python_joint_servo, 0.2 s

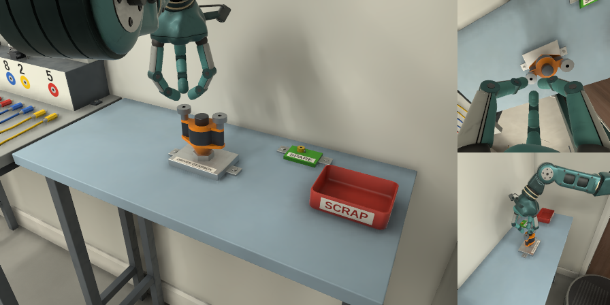R joints -32 18 84 12 -63 161, 471 267 141, 0 0 -100, -66 -75 0, 19, tips 0 -20 150, 14 8 149, -14 8 149. Torso joints 830. Base. Camera 54 -204 393, 64 56 -52, 66 -76 -1
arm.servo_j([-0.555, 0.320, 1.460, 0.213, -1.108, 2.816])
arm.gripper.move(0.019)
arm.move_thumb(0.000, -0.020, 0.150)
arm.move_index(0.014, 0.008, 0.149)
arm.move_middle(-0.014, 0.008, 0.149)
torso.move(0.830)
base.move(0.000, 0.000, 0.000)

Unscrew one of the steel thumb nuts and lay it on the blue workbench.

arm.servo_j([-0.568, 0.326, 1.431, 0.187, -1.078, 2.853])
arm.gripper.move(0.033)
arm.move_thumb(0.000, -0.026, 0.153)
arm.move_index(0.022, 0.013, 0.153)
arm.move_middle(-0.022, 0.013, 0.153)
